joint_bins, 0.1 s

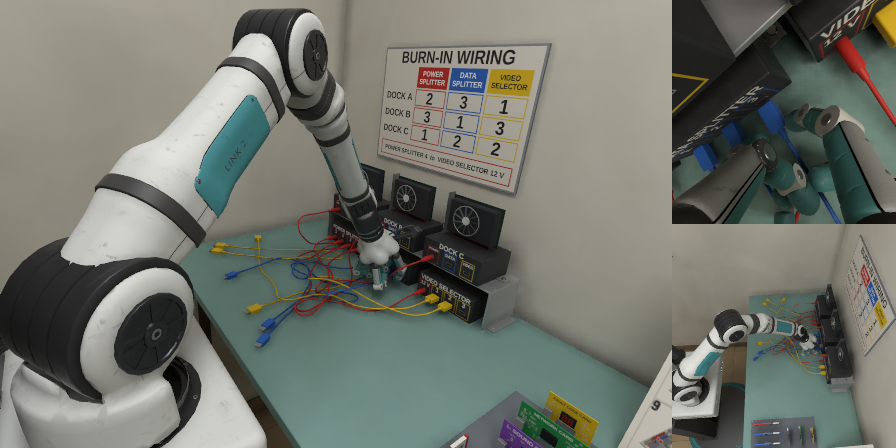R joints -28 44 94 -43 20 -112, 693 272 832, 50 0 -87, -87 3 -50, 39, tips 0 28 100, 15 -5 147, 16 22 108, -16 22 108, -22 -7 147. Torso joints 633. Base. Camera 51 -343 1305, 56 75 -36, 81 -58 6

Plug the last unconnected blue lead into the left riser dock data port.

128 129 128 126 127 130 62 128 128 128 128 128 128 128 128 128 128 128 128 128 128 128 128 128 128 128
